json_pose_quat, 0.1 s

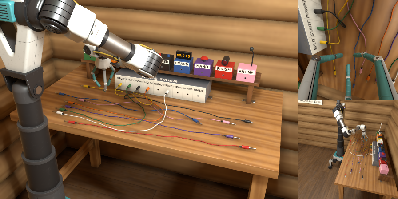R 497 -26 84, 22 20 -95, -92 36 -14, 40, tips 0 -27 199, 23 13 199, -22 13 200. Base. Camera -824 -962 856, 79 40 -47, 45 -90 -1
{"arm": {"position": [0.497, -0.026, 0.084], "rotation": [0.151, -0.565, 0.811, 0.020], "gripper": 0.040, "thumb": [0.000, -0.027, 0.199], "index": [0.023, 0.013, 0.199], "middle": [-0.022, 0.013, 0.200]}, "base": [0.000, 0.000, 0.000]}

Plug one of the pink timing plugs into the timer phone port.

{"arm": {"position": [0.473, 0.009, 0.084], "rotation": [0.136, -0.645, 0.751, 0.032], "middle": [-0.022, 0.013, 0.199]}}
